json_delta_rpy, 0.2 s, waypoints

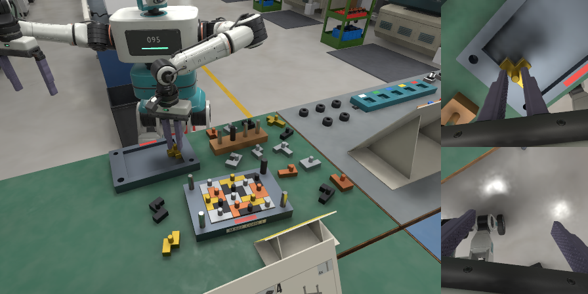R 360 -371 218, 0 0 -100, -26 -97 1, 128. L 477 88 58, 0 0 -100, -25 -97 0, 23. Base. Camera 1211 238 638, -78 0 -63, 2 100 -2

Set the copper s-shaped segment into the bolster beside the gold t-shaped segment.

{"right": {"position": {"x": 0.3, "y": 0.4, "z": 0.3}}, "left": {"position": {"x": 0.0, "y": 0.0, "z": 13.0}, "rotation": {"roll": -0.1, "pitch": 0.0, "yaw": 0.0}}, "base": {"forward": 0.4, "left": 0.0, "turn_left": 0.0}}
